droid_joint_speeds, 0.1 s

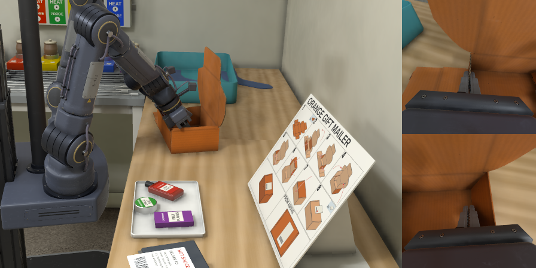R joints -42 21 -11 121 -64 36 77, 446 -78 33, 56 -5 -83, 3 -100 8, 3. L joints -39 18 -12 132 -112 34 123, 463 106 47, 79 1 -62, 1 -100 0, 2. Torso joints 343. Base. Camera 83 -1623 677, 22 90 -37, 97 -23 3

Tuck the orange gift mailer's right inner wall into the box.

[-0.01, 0.00, 0.00, 0.00, 0.00, 0.03, 0.00, 0.62, 0.00, 0.00, 0.00, 0.00, 0.01, 0.00, -0.01, 1.00, -0.001, 0.000, 0.000, 0.00]
